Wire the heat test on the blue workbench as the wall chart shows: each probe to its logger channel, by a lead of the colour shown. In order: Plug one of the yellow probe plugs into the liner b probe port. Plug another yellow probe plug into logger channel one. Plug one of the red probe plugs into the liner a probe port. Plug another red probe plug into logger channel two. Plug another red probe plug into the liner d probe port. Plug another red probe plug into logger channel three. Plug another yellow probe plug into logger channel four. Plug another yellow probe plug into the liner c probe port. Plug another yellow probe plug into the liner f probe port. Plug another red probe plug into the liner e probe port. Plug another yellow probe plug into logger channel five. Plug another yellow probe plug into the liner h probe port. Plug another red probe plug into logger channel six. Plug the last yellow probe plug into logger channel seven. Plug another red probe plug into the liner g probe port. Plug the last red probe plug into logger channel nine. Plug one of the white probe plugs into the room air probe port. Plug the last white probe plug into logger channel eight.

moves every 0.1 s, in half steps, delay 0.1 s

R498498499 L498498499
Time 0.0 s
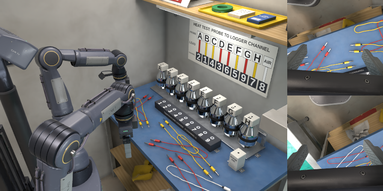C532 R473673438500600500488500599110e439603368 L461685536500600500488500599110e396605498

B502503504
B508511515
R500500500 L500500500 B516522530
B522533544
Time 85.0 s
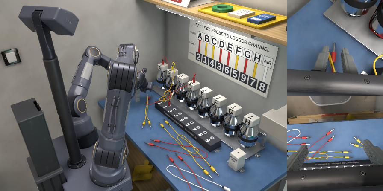C532 R473672525500600500446500584110e473603447 L496738645525574562592500462025e416650601

L521538502
L520540502e522540510
L515536500e517538509
L506526498
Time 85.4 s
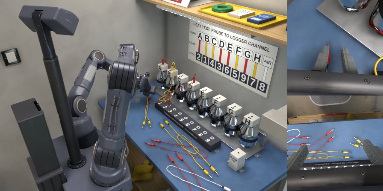C532 R473672525500600500446500584110e473603447 L500746645525574562593500462025e421657603

L498518501
L489508503
L479502506
L475498508
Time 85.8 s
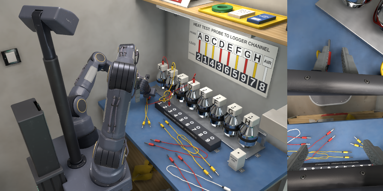C532 R473672525500600500446500584110e473603447 L500750646525574562592500462025e422660604

L475498506
L483500499
L489504493
L496510487
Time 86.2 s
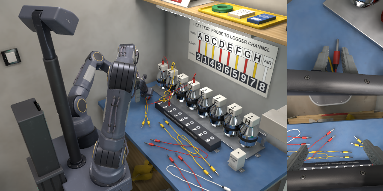C532 R473672525500600500446500584110e473603447 L495751647526574562592500462025e419659604

L501512483
L504512484
L500510487500500500475
L500504494
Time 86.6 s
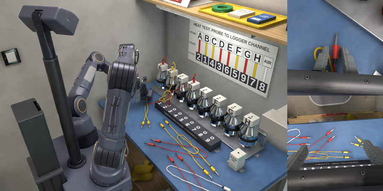C532 R473672525500600500446500584110e473603447 L495753644525574562592500462025e419660605

L501502498
hold
hold
hold
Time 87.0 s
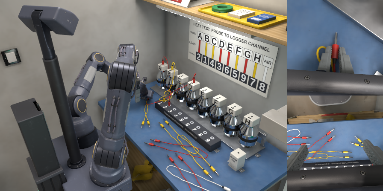C532 R473672525500600500446500584110e473603447 L495753645525574562593501462013e420661605

hold
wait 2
L501486496496494501500
L499468498492486502500
L498444501487476504500e505476490
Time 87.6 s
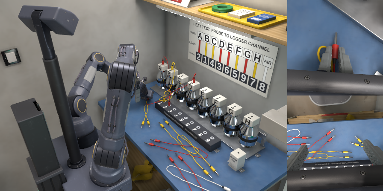C532 R473672525500600500446500584110e473603447 L495753644524575562593501464013e420660604

L499428496479466506500e509474487
L503430482475458506500e521480485
L509440468472454504500
L513452454471454501500
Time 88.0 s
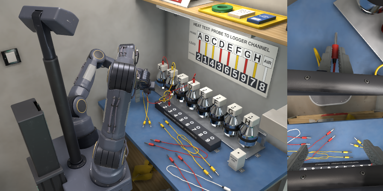C532 R473672525500600500446500584110e473603447 L495740644508584554599500486013e422655602

L517460447470454499500
L517466445472452496500
L517468445471452494500
L516466443472452492500
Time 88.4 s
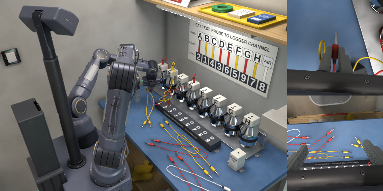C532 R473672525500600500446500584110e473603447 L499732634493593535598500521013e429654599

L516466443474454489500e512506498
L516464443475454487500
L517466445474452485500
L517466445476452482500
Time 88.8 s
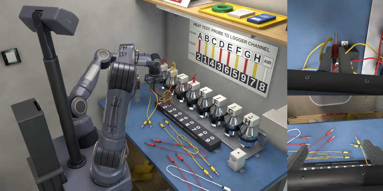C532 R473672525500600500446500584110e473603447 L502725622492599513585500553013e431654598

L517466445477452480500
L516464443480452477500
L516466443482452476500
L516466443484454476500e457476503
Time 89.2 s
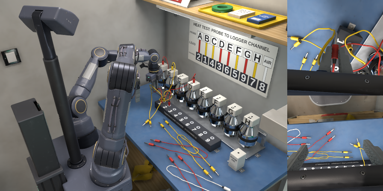C532 R473672525500600500446500584110e473603447 L506718610505600496561500579013e426650598

L519468444486452473500e454474501
L525476451489452472500e461474497
L534488460491454471500
L544502474494454473500
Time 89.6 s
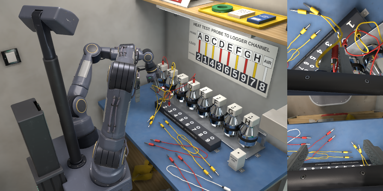C532 R473672525500600500446500584110e473603447 L510712599527596492529500596013e417644598

L553512482498454471500
L556518485501454470500
L557520487503452470500
L557520487504454472500e549472462
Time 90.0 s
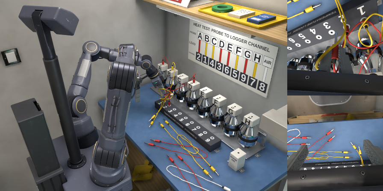C532 R473672525500600500446500584110e473603447 L521714595547588502496500600013e418640595

L555520487506456473500e565464445
L541526490509460476500e571466439
L524530491511466480500e560488457
L514538492509470483500e548516485
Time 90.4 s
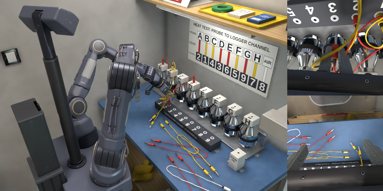C532 R474672525500600500446500584110e473603447 L532719593559577523464500593013e431633585

L505544496506476486500
L501538498505484490500
L498526499503492495500
L499512498
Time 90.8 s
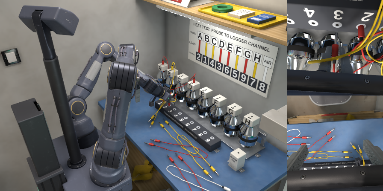C532 R474672525500600500446500584110e473603447 L534728592561570537449500586013e439638584

hold
hold
L498498499
hold
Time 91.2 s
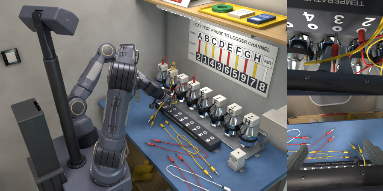C532 R473672525500600500446500584110e473603447 L534730592562569537448500585013e440639585

hold
hold
hold
hold
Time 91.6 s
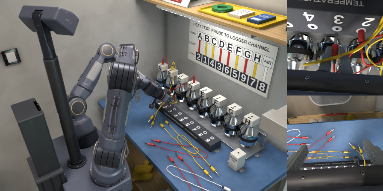C532 R473672525500600500446500584110e473603447 L534730592562569537448500585013e440639585

hold
hold
L499502498
L500508500
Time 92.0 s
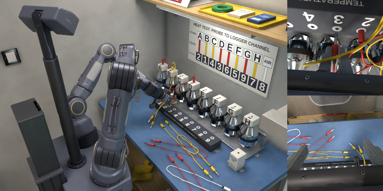C532 R473672525500600500446500584110e473603447 L534730592561569537448500585013e440639585

L500510500
L500510500
L499510498
L499510498
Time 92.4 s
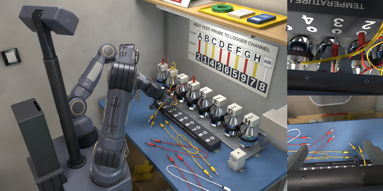C532 R474672525500600500446500584110e473603447 L534732592562569537448500585013e440641585

L498510499
L499512498
L499510496
L499508496
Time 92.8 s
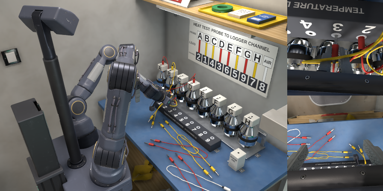C532 R473672525500600500446500584110e473603447 L534735592561569538448500585013e441643586

L499512496
L499514496
L499516496
L499514496
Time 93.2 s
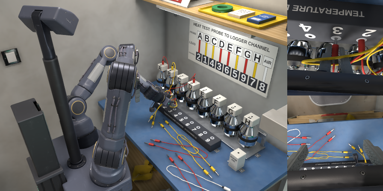C532 R473672525500600500446500584110e473603447 L534737592562569538448500585013e442644587

L499516496
L499520496
L499522496
L499526496
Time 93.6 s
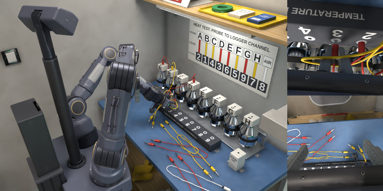C532 R473672525500600500446500584110e473603447 L534738592562568539448500585013e442646587

L499528496
L499522496
L499520496
L499524496
